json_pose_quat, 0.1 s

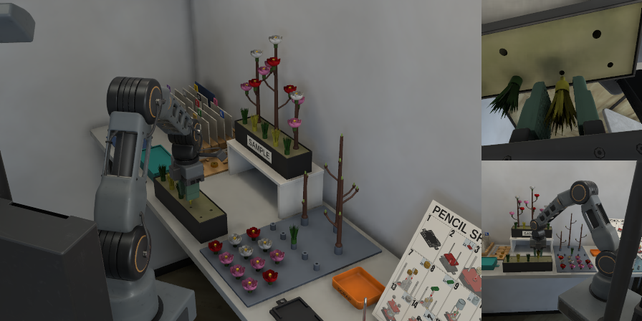R 498 77 914, 0 0 -100, -57 -82 0, 26. Camera -777 -683 1816, 79 37 -48, 41 -91 -3
{"arm": {"position": [0.498, 0.077, 0.914], "rotation": [0.001, 0.955, -0.298, 0.001], "gripper": 0.026}}

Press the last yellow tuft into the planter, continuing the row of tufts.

{"arm": {"position": [0.498, 0.077, 0.909], "gripper": 0.000}}
